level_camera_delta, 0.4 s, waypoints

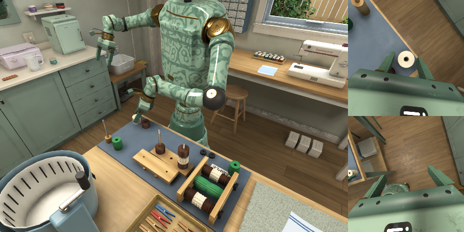R -409 430 1061, -30 90 -32, -73 0 68, 110. L -192 605 768, -50 87 -2, -4 1 100, 58. Base. Camera 650, 0 62 79, 100 0 0

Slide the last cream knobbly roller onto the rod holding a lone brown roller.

R500500500 L500513500500500500460 B500500500
